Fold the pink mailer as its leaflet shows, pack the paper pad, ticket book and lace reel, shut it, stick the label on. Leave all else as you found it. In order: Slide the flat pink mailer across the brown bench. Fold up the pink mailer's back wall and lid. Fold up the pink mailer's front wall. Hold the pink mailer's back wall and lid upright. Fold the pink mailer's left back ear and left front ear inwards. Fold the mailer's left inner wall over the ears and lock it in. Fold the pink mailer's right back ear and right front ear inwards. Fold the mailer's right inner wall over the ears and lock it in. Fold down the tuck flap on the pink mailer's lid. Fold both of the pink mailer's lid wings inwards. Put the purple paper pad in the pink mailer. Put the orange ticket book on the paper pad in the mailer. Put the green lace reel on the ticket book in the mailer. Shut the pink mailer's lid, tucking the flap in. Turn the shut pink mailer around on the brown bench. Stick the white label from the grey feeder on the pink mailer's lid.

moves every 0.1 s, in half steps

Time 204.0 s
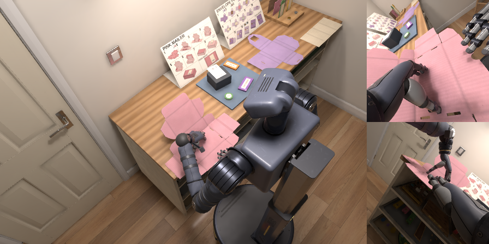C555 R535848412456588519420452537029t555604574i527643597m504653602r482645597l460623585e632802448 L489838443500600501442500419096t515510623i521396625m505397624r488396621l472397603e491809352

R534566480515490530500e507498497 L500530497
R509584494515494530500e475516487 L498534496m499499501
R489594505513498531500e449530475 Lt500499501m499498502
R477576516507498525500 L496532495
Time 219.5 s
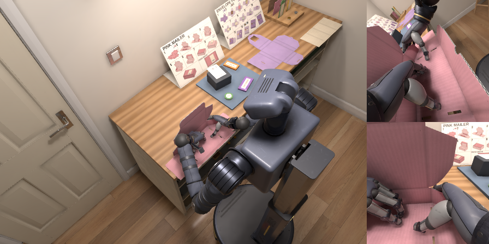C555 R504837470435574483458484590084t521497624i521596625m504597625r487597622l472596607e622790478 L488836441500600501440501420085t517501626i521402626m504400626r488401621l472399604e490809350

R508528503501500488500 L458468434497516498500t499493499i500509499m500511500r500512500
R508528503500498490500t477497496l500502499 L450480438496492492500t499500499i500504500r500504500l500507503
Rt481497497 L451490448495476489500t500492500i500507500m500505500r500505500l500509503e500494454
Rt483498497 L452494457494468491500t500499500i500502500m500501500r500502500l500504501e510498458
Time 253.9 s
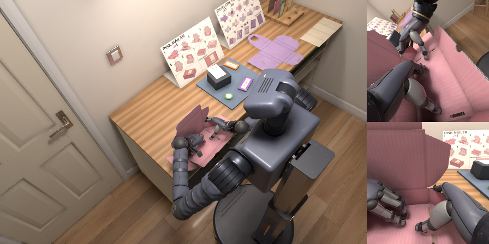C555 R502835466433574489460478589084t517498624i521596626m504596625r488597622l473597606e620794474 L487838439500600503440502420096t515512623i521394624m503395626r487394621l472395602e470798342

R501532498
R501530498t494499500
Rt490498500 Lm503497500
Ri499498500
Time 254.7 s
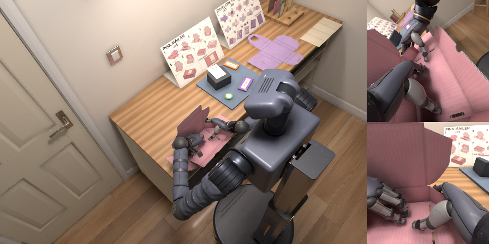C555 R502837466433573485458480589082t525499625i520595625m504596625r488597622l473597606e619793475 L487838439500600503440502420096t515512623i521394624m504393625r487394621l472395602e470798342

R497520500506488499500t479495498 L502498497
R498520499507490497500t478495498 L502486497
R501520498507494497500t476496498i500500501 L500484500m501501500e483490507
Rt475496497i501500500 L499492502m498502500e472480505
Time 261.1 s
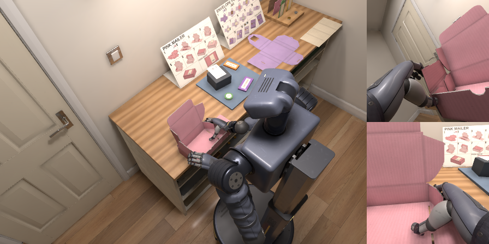C555 R502838466433573487460480589087t526495622i521597625m504596625r488597622l473597606e620793475 L486820412429562534563577489069t514494625i520410625m504410626r487413621l473412609e542800314

Rt487503501i499494501 L522504454497492491500t501502499e474490464
L506506456495508487500t500502499i501500500e448482442
Rt486504501 L486508464494524484500t500504500i501497500m500496500r500491500l500492498e434472427
Rt486504501 L472508466493532483500t500505500i501496500
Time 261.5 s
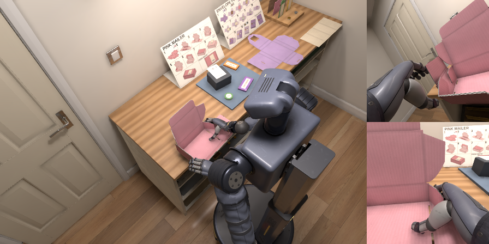C555 R503837466433573486460480589085t526497623i520596625m504596625r488597622l473597606e620793475 L487821404440571537569569481075t515498625i521408626m504408626r487409622l472407608e532796302

Rt485504501 L465512463491534484500t500504500i500496500
Rt485504501 L449524457492534487500
L443536456493534493500
Rt484505501i501495502 L449548465496534502500
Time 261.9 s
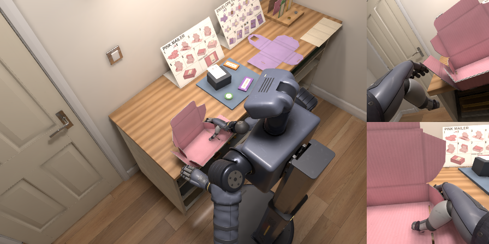C555 R502837466433573486460480589084t526497624i520596625m504596625r488597622l473597606e620793475 L478828395456577546566563459080t515500624i521405626m504406626r487405621l473405607e511784287

Rt483505500i501495501 L457552470496534509500i500501500
L456538472495534507500
Rt482505500 L453518470493534500500
Ri502495501 L448504466489534495500
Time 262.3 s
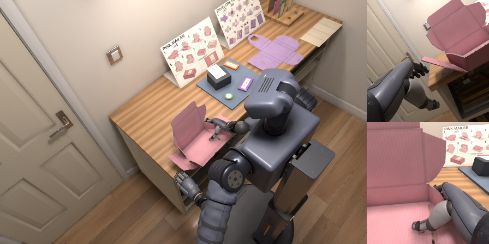C555 R502837466433573486460480589084t525497624i520596626m504596625r488597622l473597606e620793475 L469834388467577554552563442079t515500624i521406626m504406626r487405621l473405607e490771282

Rt481505501 L446494465486534492500
L448484473484532491500
Rt480505500 L454474485481530492500
L461464500477530491500
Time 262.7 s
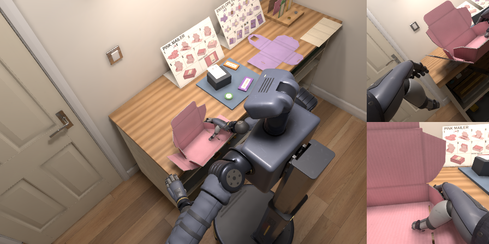C555 R502837466433573486460481590084t525498625i521596626m504596625r488597622l473597606e620793475 L459830383484585549539551424079t515500624i521406626m504406626r487405621l473405607e466747285

Rt479504499 L467458509474528492500e376358604
Rt478504499 L468456514473526493500e403358615
Ri502496500 L466454513472526495500
Rt477505499 L466454510472524495500
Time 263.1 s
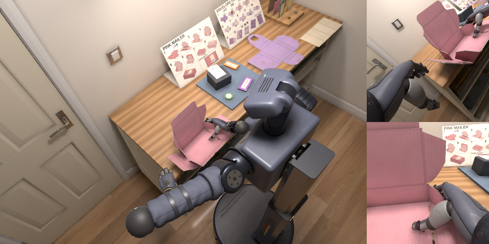C555 R502837466433573486460481590084t525497624i521595625m504596625r488597622l473597606e620793475 L453820385497594533524533409079t515500624i521406626m504406626r487405621l473405607e445718308

L472460509475522494500
Rt476504499 L482478505
Rt476504499 L492494501496504499500
Rt475504499i501497501
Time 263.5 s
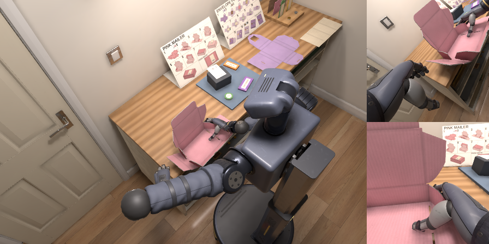C555 R502837466433573486460481590084t524497625i521596625m504596625r488597622l473597606e619793475 L451816385501597525518524405079t515500624i521406626m504406626r487405621l473405607e444704317

Rt475504498
R502522501t475504498
Rt474503498
Rt474504498 L498502503
Rt474504497
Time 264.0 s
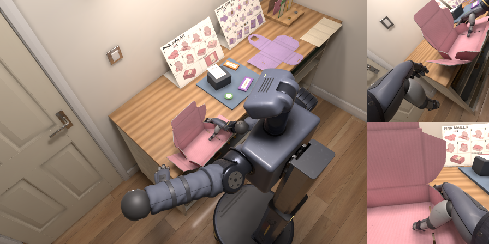C555 R502837466433573486461481590084t523497625i521596625m504596625r488597622l473597606e619793475 L451816385501597525518524405079t515500624i521406626m504406626r487405621l473405607e444704317

Rt473504497 L496502502
hold
Rt472504497i501497501
Lt500499500i500501500m500501500r500502500l500502501
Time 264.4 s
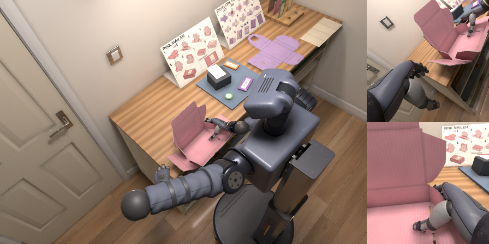C555 R502837465433573486461481590085t522497624i521597626m504596625r488597622l473597606e619794475 L450816386501597525518524405079t515500624i521406626m504406626r487405621l473406607e444705317

Rt471504497 L486484500t500490500i500509500m500510500r500510500l500510502
L470460498t500489500i500511500m500512500r500512500l500512502
L461446497t500489500i500511500m500512500r500512500l500512501e520432524
Rt471504496i502496500 L459444496t500490500i500511500m500511500r500511500l500504500e523430530
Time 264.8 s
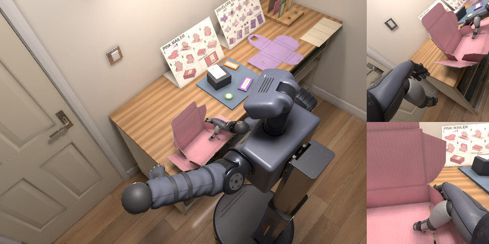C555 R502837465433573486461481590085t522497624i520597626m504596625r488597622l473597606e619794474 L444807385501597525518524405055t515488625i521418626m504419626r487419622l473420610e447696320

Rt470504496 L470460498t500491500i500505500m500505500r500505500l500503500
R503524502509498497500 L486484502t500498500i500505500m500505500r500504500l500503500
L496498502t500497500i500503500r500502500
Lt500497499i500503499m500502499
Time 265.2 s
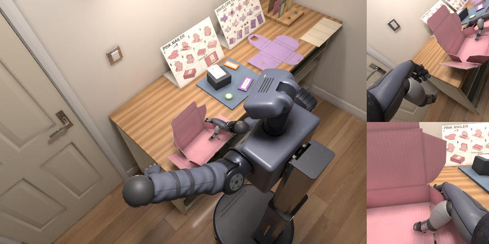C555 R502837465433573485461482590084t521497624i521596625m504596625r488597622l473597606e619794475 L442803384501597525518524405042t515482625i521425626m504425626r487424622l473423610e449690323

Lt500499500i500501500
L500502503t500499500
L505506506500500497500e499508492
Ri502497501 L511510508499502494500m500500501e497516483
L519514511497504493500e497524473
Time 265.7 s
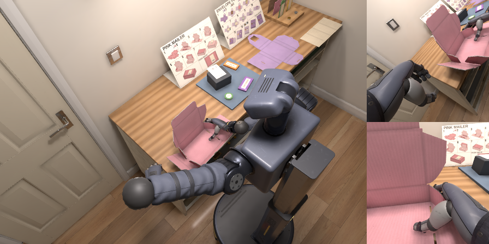C555 R502837465433573485461482590085t521497624i521596625m504596625r488597622l473597606e619794475 L443804385503597525518524404040t515481624i521425626m504426625r487425622l473423610e449691321

L526518516497506491500e497534462
L532518520495506489500e498546457
L534518524496506492500e500556451
L534518528496508492500e501568447
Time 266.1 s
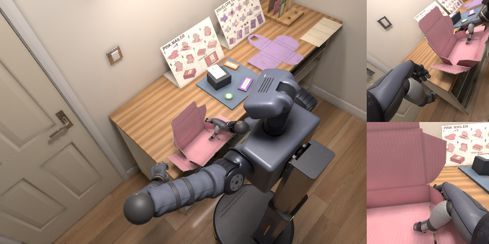C555 R502837465433573486461482590085t521497624i521597625m504596625r488597622l473597606e619794474 L451808389511597521515520403040t515481624i521425626m504426626r487425622l473423610e448701312

L532516532496508495500e503578446
Ri502496502 L523510533494506498500e508584447
L518506534e513592450
L508502535495500504500e516600455
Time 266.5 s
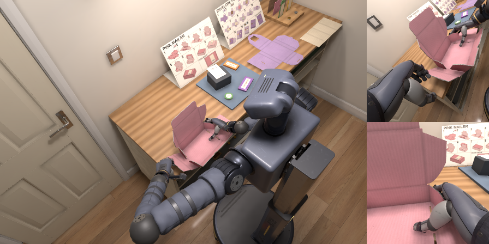C555 R502837465433573486461482590086t521497624i521598626m504596625r488597622l473597606e619794474 L456811395514597518511516402040t515481624i521425626m504426626r487425622l473423610e450719301

Ri502494501 L495498531494494508500
L485492529495490511500
Ri502494501 L477488526495486511500e529606479
Ri502494500 L469488520494482508500e534610487
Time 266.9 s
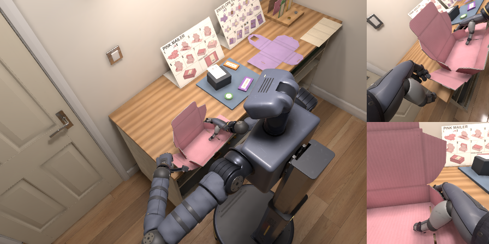C555 R502837465433573486461482590085t521496624i521597626m504596625r488597622l473597606e619794474 L454809401506599514516513402040t515481624i521425626m504426626r487425622l473423610e455741294

L465486512494478508500e533598494
L465486505494478508500e533588501
Rt471505497 L466486500495476507500e533580506
Ri501496501 L471488497495476504500e529570511
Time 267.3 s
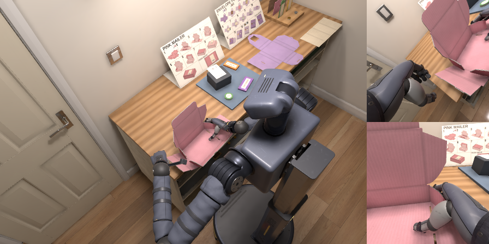C555 R502837465433573486461482590084t521497624i521595625m504596625r488597622l473597606e619794475 L447806402499599511532511406040t515481624i521425626m504426626r487425622l473423610e462761294

L475490494495480504500e525558513
Rt471505497i501496501 L477494494496484502500e519544511
L483496496497486500500e514530508
Ri501496501 L491498496e510518507
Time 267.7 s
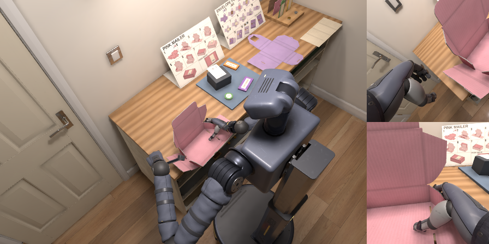C555 R502837465433573485461482590084t521497625i521596625m504596625r488597622l473597606e619794475 L442804400497600508544509411040t515481624i521425626m504426626r487425622l473423610e467771296

Rt471504496 Le505508503
L499502502500498500500
Ri501496501
hold
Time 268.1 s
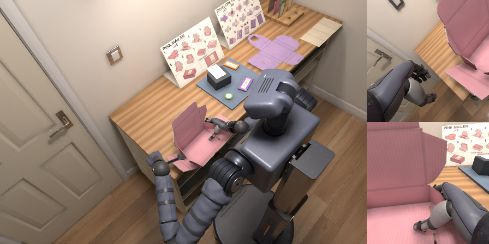C555 R502837465433573485461482590084t521497625i521596625m504596625r488597622l473597606e619794475 L442804400496600508545509411040t515481624i521425626m504426626r487425622l473423610e468772297

L500502503498502499500
L524510507494512498500
L553520515488522496500
L572526523485524494500
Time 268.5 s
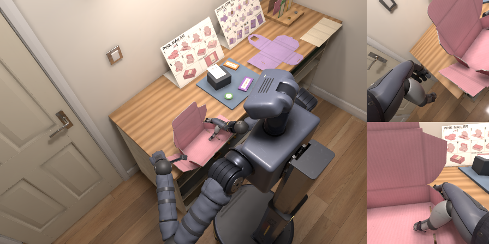C555 R502837465433573486461482590084t520497625i521596625m504596625r488597622l473597606e619794475 L448806401498600504538505408040t515481624i521425626m504426626r487425622l473423610e466772298

Rt471504496 L577528529486520495500
L577528544496502499500
Rt471504496 L574528559506482502500
L567524564512472504500
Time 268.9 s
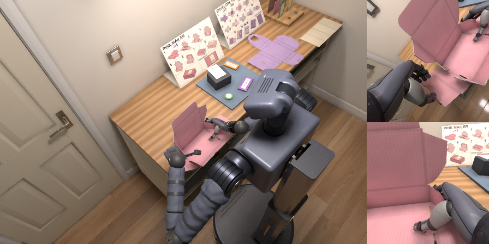C555 R502837465433573486461482590085t520497624i521596625m504596625r488597622l473597606e619794475 L464812410499600500536501407040t515481624i521425626m504426626r487425622l473423610e468785309

L560522561515470506500
L537516548519474511500
L514512532521478515500
Rt471504496i502497500 L501512523525480517500
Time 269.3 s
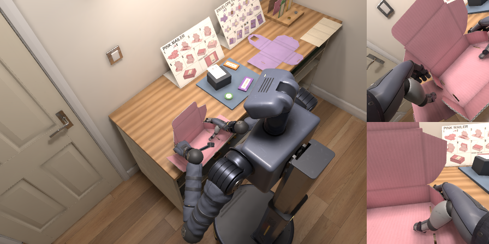C555 R502837465433572486461482590085t520497624i521596626m504596625r488597622l473597606e619794474 L473815420491599513553516417040t515481624i521425626m504426626r487425622l473423610e482799318

L497512522525480517500
L497510522523480519500
L497510522523480519500
L489510516520484517500
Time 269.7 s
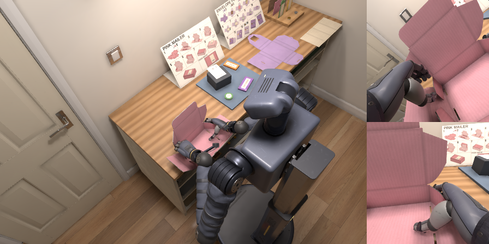C555 R502837465433573485461482590084t520497624i521596625m504596625r488597622l473597606e619794475 L472817425475593528561537430040t515481624i521425626m504426626r487425622l473423610e496804317

Rt471503497i501497501 L479506510515488513500
L474504506512490514500
L471506507512490514500
L470506508509494509500
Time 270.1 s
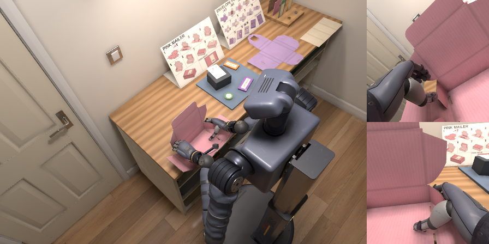C555 R502837465433573485461482590084t520497625i521596625m504596625r488597622l473597606e619794475 L467818427463586535562551440040t515481624i521425626m504426626r487425622l473423610e503805316

L470504508
L468502507
Rt471502495i501496501 L465504508
L462504513
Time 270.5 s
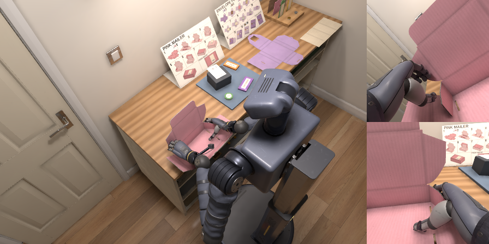C555 R502837465433573485461482590085t520497625i521597625m504596625r488597622l473597606e619794475 L461818428462585536561553441040t515481624i521425626m504427625r487425622l473423610e500805317

L459504520m499498500
L462506527e470502525
L470506533m500500499e475504532
Ri501494502 L482504526m500501500e487504522
